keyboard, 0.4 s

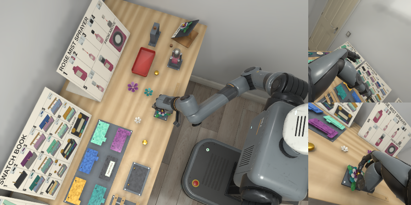R 49 1308 389, -2 100 -2, -87 -1 49, 1, tips 16 33 108, 25 55 110, 6 45 64, -14 42 56. L -53 940 -95, -60 20 78, 79 3 61, 96, tips 17 13 122, 29 -106 123, 6 -107 125, -18 -107 121. Camera 1346, 1 95 31, 100 -1 0

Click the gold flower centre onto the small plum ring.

R> f3 x1
